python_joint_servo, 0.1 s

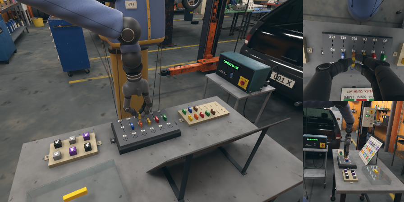R joints 101 42 -119 116 -63 -1 73, 662 -206 121, 0 7 -100, 2 100 7, 2, tips 0 -13 175, 15 12 177, -15 12 178. Torso joints 827. Base. Camera 1257 -403 620, -75 33 -57, 40 92 0
arm.servo_j([1.768, 0.736, -2.083, 2.033, -1.104, -0.022, 1.274])
arm.gripper.move(0.002)
arm.move_thumb(0.000, -0.013, 0.175)
arm.move_index(0.015, 0.012, 0.177)
arm.move_middle(-0.015, 0.012, 0.178)
torso.move(0.827)
base.move(0.000, 0.000, 0.000)

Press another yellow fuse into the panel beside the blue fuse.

arm.servo_j([1.779, 0.808, -2.106, 2.023, -1.108, -0.018, 1.192])
arm.gripper.move(0.000)
arm.move_thumb(0.000, 0.012, 0.161)
arm.move_index(0.015, -0.009, 0.167)
arm.move_middle(-0.015, -0.009, 0.167)
torso.move(0.828)
